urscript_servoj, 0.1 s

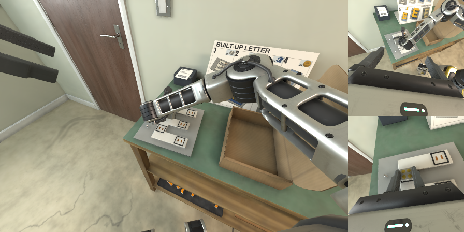R joints 86 3 -121 77 -136 81 122, 572 -66 36, 67 -39 -63, -49 -87 1, 31. L joints 58 49 -9 121 -77 97 -1, 380 172 370, 33 -70 -64, -91 -42 0, 110. Torso joints 411. Base. Head -9 46. Camera 119 -13 465, 68 -11 -72, -16 -99 0
servoj([1.5036, 0.0499, -2.1033, 1.3464, -2.3762, 1.4101, 2.1247]) # right
rq_move(184) # right
servoj([1.0206, 0.8513, -0.1613, 2.1205, -1.3475, 1.6976, -0.0088]) # left
rq_move(0) # left
set_torso([0.411])
set_base([0.000, 0.000, 0.0000])
set_head([-0.1615, 0.8060])

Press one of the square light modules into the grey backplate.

servoj([1.5052, 0.0527, -2.1003, 1.3478, -2.3702, 1.4068, 2.1182]) # right
rq_move(252) # right
servoj([1.0194, 0.8512, -0.1607, 2.1214, -1.3478, 1.6971, -0.0090]) # left
set_base([0.000, 0.000, -0.0002])
